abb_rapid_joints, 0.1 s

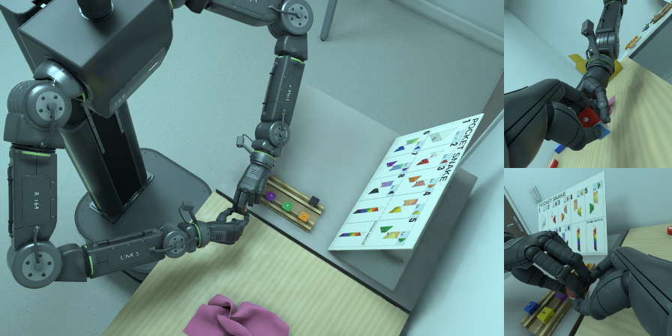R joints 38 52 -78 106 3 -1 116, 449 -47 90, -9 87 -49, 99 15 7, 10, tips 13 23 105, 13 53 105, 5 38 53, -9 36 47, -18 35 43. L joints 64 38 -103 100 11 9 43, 446 -37 98, 19 -55 -82, -10 82 -57, 11, tips 13 -27 104, 22 -50 105, 6 -51 105, -8 -35 47, -18 -35 43. Torso joints 777. Base. Camera 700 -488 1292, -22 41 -88, 83 55 5
T_ROB_R: MoveAbsJ [37.9,51.8,-78.0,105.7,2.7,-1.2,116.1], vmax, fine, tool0;
T_ROB_R: g_MoveTo 10.3;
T_ROB_R: Set_thumb [12.6,22.6,104.5];
T_ROB_R: Set_index [12.7,53.2,105.4];
T_ROB_R: Set_middle [5.4,37.7,52.7];
T_ROB_R: Set_ring [-8.7,35.7,46.7];
T_ROB_R: Set_little [-18.3,35.2,43.0];
T_ROB_L: MoveAbsJ [64.2,38.3,-103.1,100.2,11.0,8.5,43.4], vmax, fine, tool0;
T_ROB_L: g_MoveTo 10.6;
T_ROB_L: Set_thumb [12.9,-27.3,103.6];
T_ROB_L: Set_index [22.0,-50.2,105.3];
T_ROB_L: Set_middle [5.8,-50.8,104.6];
T_ROB_L: Set_ring [-8.4,-35.4,46.9];
T_ROB_L: Set_little [-18.1,-34.7,43.0];
Set_torso [776.7];
Set_base [0.0,0.0,0.0];

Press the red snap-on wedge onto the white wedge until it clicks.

T_ROB_R: MoveAbsJ [38.0,51.8,-78.1,105.6,2.8,-1.1,116.2], vmax, fine, tool0;
T_ROB_R: g_MoveTo 0.0;
T_ROB_R: Set_thumb [14.1,37.1,100.6];
T_ROB_R: Set_index [14.8,39.9,100.6];
T_ROB_R: Set_middle [5.4,37.7,52.6];
T_ROB_R: Set_ring [-9.0,35.1,47.0];
T_ROB_R: Set_little [-18.0,35.2,43.1];
T_ROB_L: MoveAbsJ [64.3,38.3,-103.2,100.3,11.0,8.6,43.4], vmax, fine, tool0;
T_ROB_L: g_MoveTo 0.3;
T_ROB_L: Set_thumb [11.9,-27.3,103.6];
T_ROB_L: Set_index [22.0,-49.2,105.3];
T_ROB_L: Set_middle [5.8,-49.8,104.6];
T_ROB_L: Set_ring [-8.4,-34.4,46.9];
T_ROB_L: Set_little [-17.6,-33.9,43.6];
Set_base [0.1,0.2,0.0];
